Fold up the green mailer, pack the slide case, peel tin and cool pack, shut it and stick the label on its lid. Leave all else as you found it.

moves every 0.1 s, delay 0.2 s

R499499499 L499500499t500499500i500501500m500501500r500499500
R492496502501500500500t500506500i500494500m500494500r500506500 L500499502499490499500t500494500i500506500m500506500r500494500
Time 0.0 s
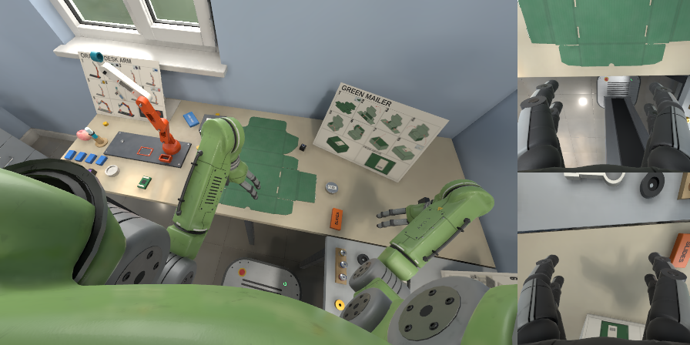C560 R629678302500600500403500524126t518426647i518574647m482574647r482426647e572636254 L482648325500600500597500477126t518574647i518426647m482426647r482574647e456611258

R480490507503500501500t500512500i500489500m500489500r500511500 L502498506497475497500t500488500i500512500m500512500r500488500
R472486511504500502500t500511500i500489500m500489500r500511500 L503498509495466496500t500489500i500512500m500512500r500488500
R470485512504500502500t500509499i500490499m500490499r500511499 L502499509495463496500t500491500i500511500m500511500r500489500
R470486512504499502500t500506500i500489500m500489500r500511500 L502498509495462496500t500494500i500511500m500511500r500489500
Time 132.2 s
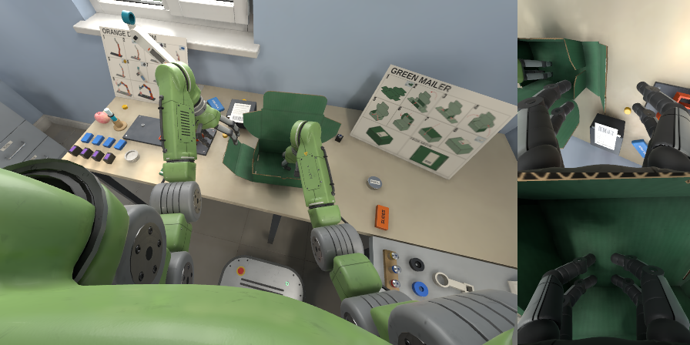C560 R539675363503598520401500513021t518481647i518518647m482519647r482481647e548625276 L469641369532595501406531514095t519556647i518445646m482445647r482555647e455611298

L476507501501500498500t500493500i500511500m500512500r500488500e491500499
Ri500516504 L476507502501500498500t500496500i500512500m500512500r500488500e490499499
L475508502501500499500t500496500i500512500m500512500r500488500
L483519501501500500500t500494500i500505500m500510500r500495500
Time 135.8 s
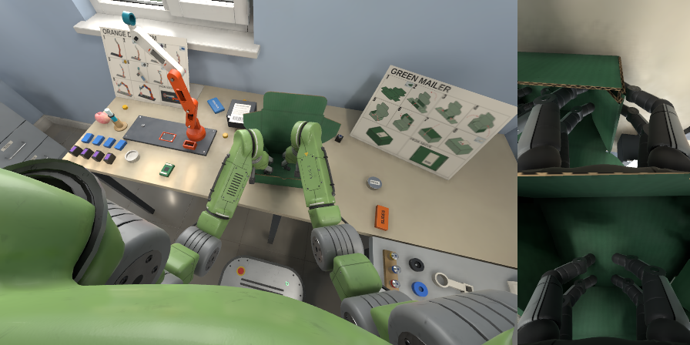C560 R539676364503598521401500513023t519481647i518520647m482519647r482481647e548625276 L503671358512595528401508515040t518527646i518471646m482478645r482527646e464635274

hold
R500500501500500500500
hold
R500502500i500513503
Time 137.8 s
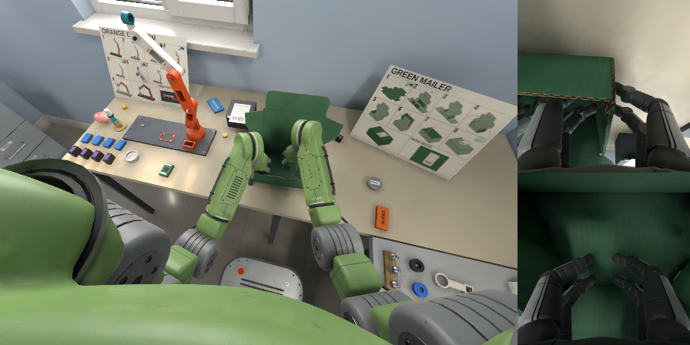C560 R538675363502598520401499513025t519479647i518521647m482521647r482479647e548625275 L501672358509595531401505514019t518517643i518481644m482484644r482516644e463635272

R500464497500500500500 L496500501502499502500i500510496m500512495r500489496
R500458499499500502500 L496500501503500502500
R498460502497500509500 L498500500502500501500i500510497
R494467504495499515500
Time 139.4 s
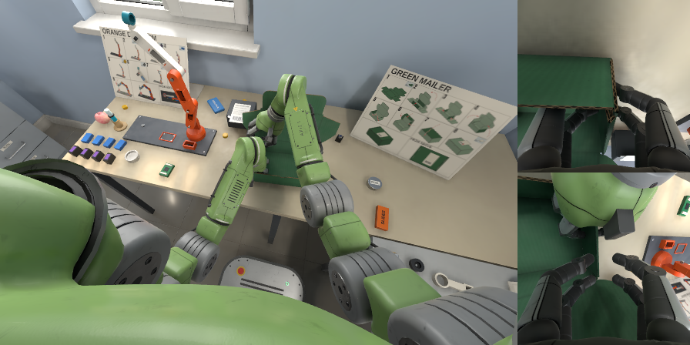C560 R501649374462592507408462511025t519479647i518521647m482521647r482479647e541609296 L499674359505593536401500513014t518515643i518485643m482487643r482514643e463636271

hold
hold
R501500500
hold
Li500504500
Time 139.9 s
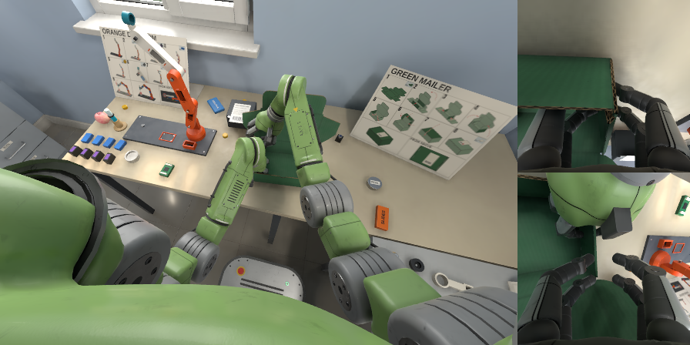C560 R501649374462592508409461511025t519479647i518521647m482521647r482479647e541610296 L499674359505593536401500513014t518515643i518485643m482487643r482514643e462636271

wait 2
L501504498t500489496i500513495m500517492r500481492
L500502498t500486494i500517492m500521489r500477489
L499500498i500518492m500522488
L499497498m500522488r500480491
L499496499t500491496m500523488r500482491
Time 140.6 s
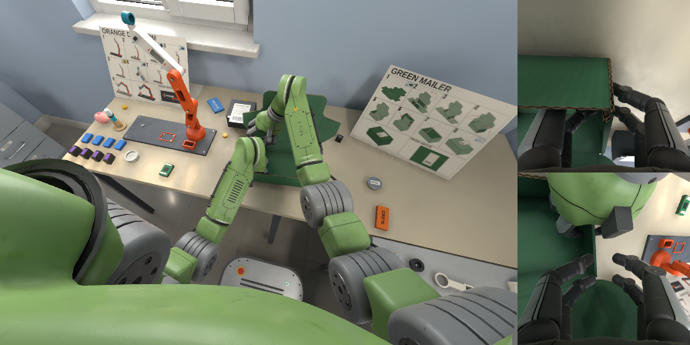C560 R501649374462592508409461511025t519479647i518521647m482521647r482479647e541610296 L499674359505593536401500513010t518512643i518486643m482488643r482511642e462636270

Li500517492
hold
R501500499
hold
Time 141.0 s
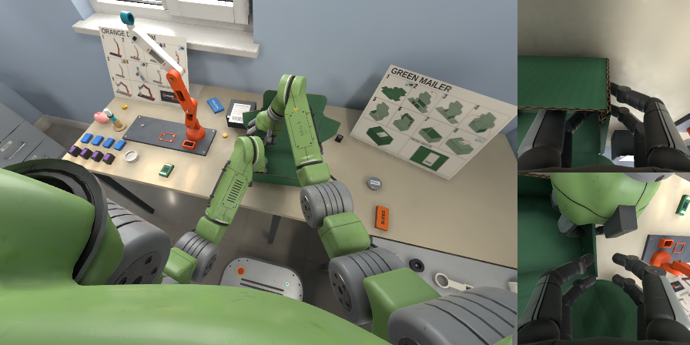C560 R501649374462592508409461511025t519479647i518521647m482521647r482479647e541610295 L498673359505593535401500513008t518511642i518487643m482488643r482510642e462636270

Lr500482492
hold
hold
hold
hold
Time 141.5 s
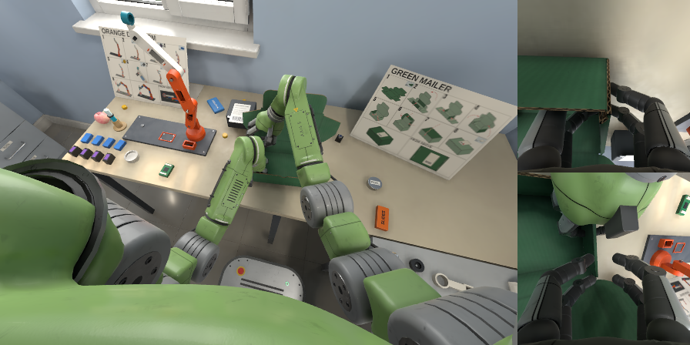C560 R501649374462592508409461511025t519479647i518521647m482521647r482479647e541610295 L498673359505593535401500513008t518511642i518487643m482488643r482510642e462636270

L500498498
L500498497
hold
hold
Lm500523487
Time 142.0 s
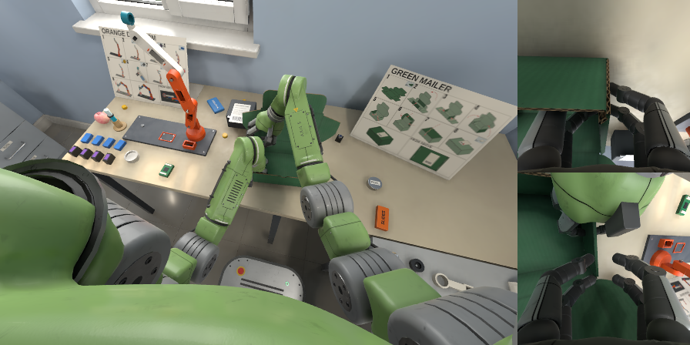C560 R501649374462592508409461511025t519479647i518521647m482521647r482479647e541610295 L498673358505593535401500513008t518511642i518487643m482488643r482510642e462636270

Lt500493497i500514494m500519490r500484493
L501501499t500496498i500510495m500516492r500488495
L501503499t500498500i500508497m500513494r500491497
L501504499t500499500i500505498m500511495r500493498
L501505499t500499500i500504499r500493498
Li500503499m500510495r500494498
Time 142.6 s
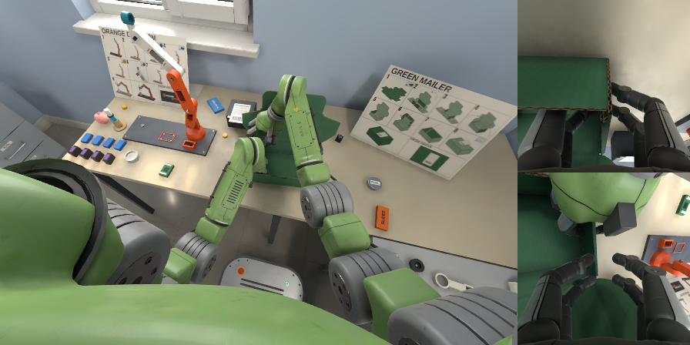C560 R501649374462592508409461511025t519479647i518521647m482521647r482479647e541610295 L498674358505593536401500513009t518512643i518487643m482488643r482511643e462636270

L501504499t500499500i500502499m500509496r500495499
Lt500499500i500501499m500508496
Li500501500m500507497
R500500500 Lt500499500r500495499
R500504501495500496500 Li500500501m500506497
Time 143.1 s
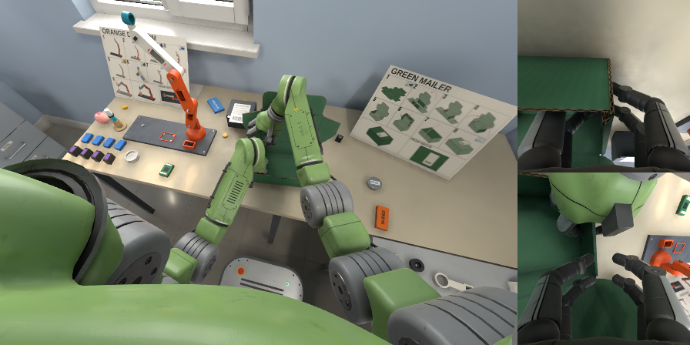C560 R501649374462592508409461511025t519479647i518521647m482521647r482479647e541610296 L499674359505593536401500513011t518513644i518486643m482488643r482513643e462636270

R500509503490499491500
R500512505488499489500
R500515504488499490500 Li500501499m500506498
R500516502492500493500
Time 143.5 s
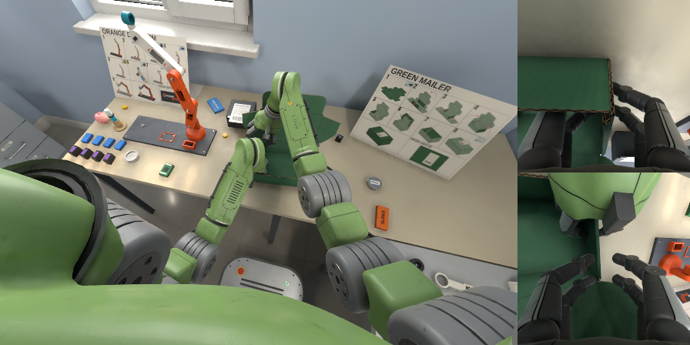C560 R501652375469595499406470513025t519479647i518521647m482521647r482479647e539606300 L499674359505593536401500513012t518514644i518486644m482488642r482513644e462636270

R501518499497500496500
R501520498
R500520499 Lm500505498
R500519500
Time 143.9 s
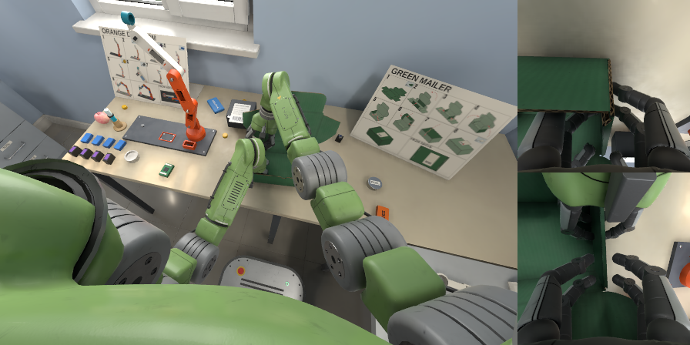C560 R502660375478597489403480515025t519479647i518521647m482521647r482479647e535597308 L499674358505593536401500513012t518514644i518486644m482488642r482513644e462636270

R501520499
R501520499
R501519499 Lm500505499
R500512499
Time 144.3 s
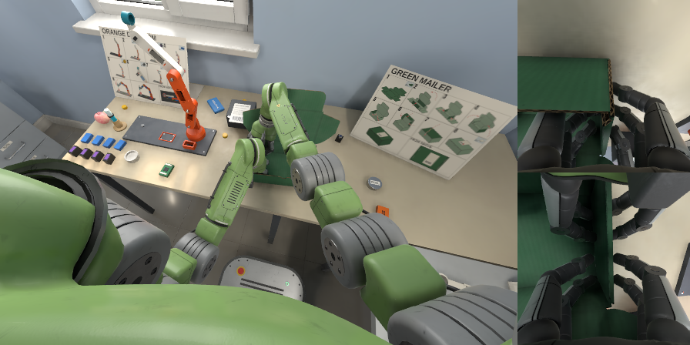C560 R501669375478597489403480515025t519479647i518521647m482521647r482479647e535599308 L499674358505593536401500513012t518514644i518486644m482488642r482513644e462636270

hold
R500500500
hold
R501499499
hold
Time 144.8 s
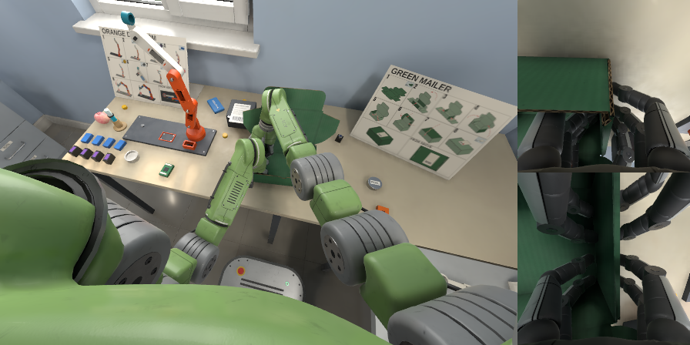C560 R501673375478597489403480515025t519479647i518521647m482521647r482479647e535600308 L499674358505593536401500513012t518514644i518485644m482488643r482513644e462636270

Rt500503500i500497500m500498500r500502500 Lt500496498i500503499m500507497r500492497
Rt500505500i500495500m500495500r500505500 L500500498t500489494i500514494m500517492r500482491
Rt500505500i500495500m500495500 L500499498t500487493i500517492m500520490r500478489
Rt500505500i500494500m500495500r500505500 L500498499t501484493i500521491m500525488r500475488
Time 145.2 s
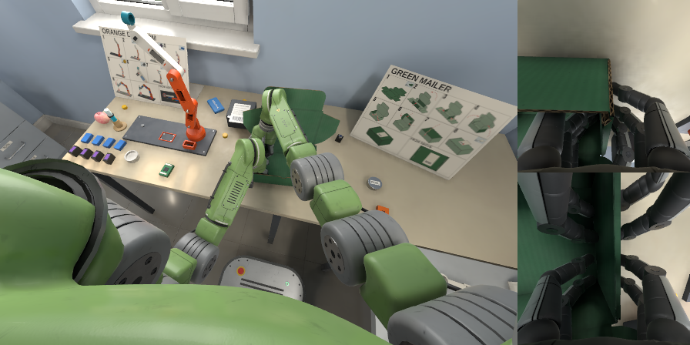C560 R501673375478597489403480515024t519480647i518520647m482521647r482480647e535600308 L499674358505593536401500513012t518513644i518486644m482488642r482513644e462636270

Rt500505500i500494500m500495500r500505500 Lt501487495i500518492r500477489
Rt500505500i500494500m500495500r500505500
Rt500505500i500494500m500495500r500505500 Li500518492
Rt500505500i500499500m500499500r500505500 Lt500488494i500519491m500524487
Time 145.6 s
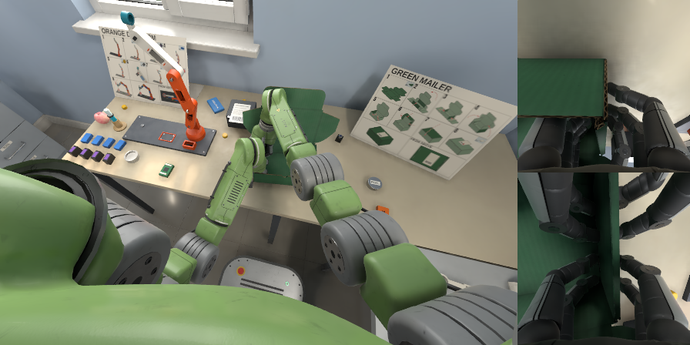C560 R501673375478597489403480515011t519486647i518514647m482515647r482485647e535600308 L499674358505593536401500513004t519509642i518489643m482490642r482509643e462636269

Rt500501499i500500499r500505500
Rt500502499i500496499m500497499r500501500
Rt500510495i500483493m500484493r500512494
Rt500519491i500471485m500472486r500523487
Rt500525487i500464478m500465479r500532480
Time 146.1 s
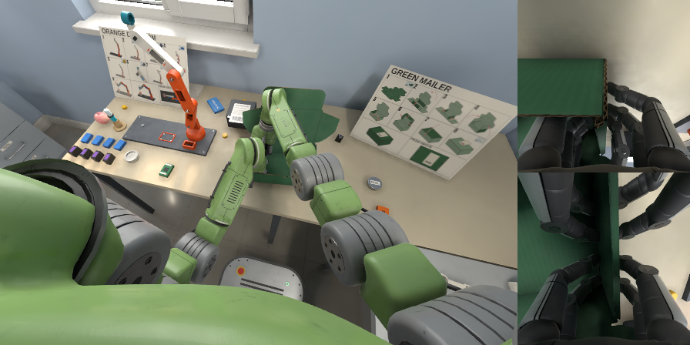C560 R501673375478597489403480515007t519489647i518512647m482513647r482490647e535600308 L499674358505593536401500513004t519508642i518489643m482490643r482509643e462636270

Rt500524487
Rr500530481
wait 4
R500498498
R500497498
hold
hold
